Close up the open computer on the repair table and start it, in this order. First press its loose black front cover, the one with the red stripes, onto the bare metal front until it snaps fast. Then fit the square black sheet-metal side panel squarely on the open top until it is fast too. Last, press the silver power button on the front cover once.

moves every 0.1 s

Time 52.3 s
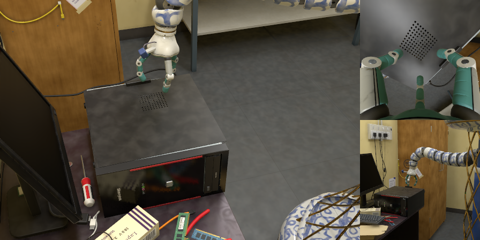C541 R486679502486599490461503592080t500452647i541524647m458525646e562609509

R514504490501496500500e507526520
R514505491e505518513
R510502493500498499500e504510509
R507500494500498500500
R505498495
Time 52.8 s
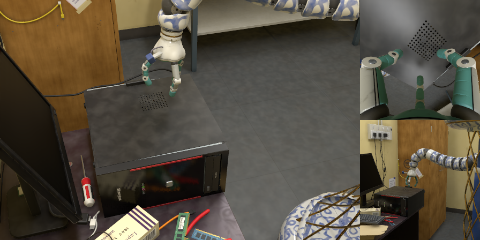C541 R490681499487599491457502590080t500452647i541524647m458525646e565616515

R506499495500498501500
R505499496e503504506
R505499496500499501500e502506508
R505499497500499501500e501507510
R506499496e502506509
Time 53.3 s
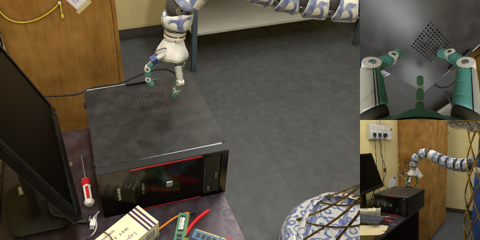C541 R492681497486599491456502590080t500452647i541524647m458525646e566618517

R508499493500498501500e503506508
R514499487501496501500e506510513
R522500482502494502500e510514519
R528501479502493503500e511515521
R532501473502491504500e514513518
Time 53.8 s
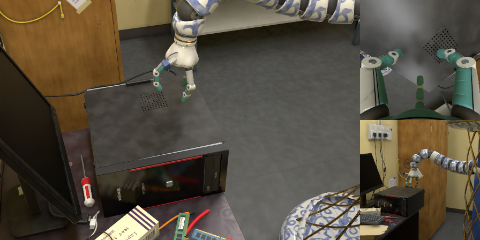C541 R498680492483598492450498587080t500452647i541524647m458525646e569622523

R538502467502489505500e515513516
R543502461502488505500
R549505458503487506500
R551507456503486506500
R551511456502487505500
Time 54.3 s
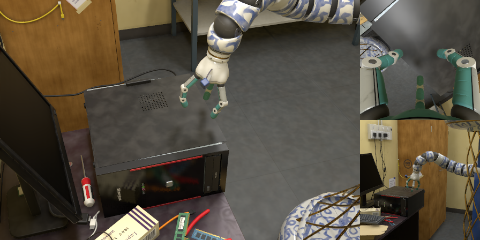C541 R518683474475597494435488575080t500452647i541524647m458525646e577628527

R544512461501490504500
R529508473
Re503516492
R504501496
hold
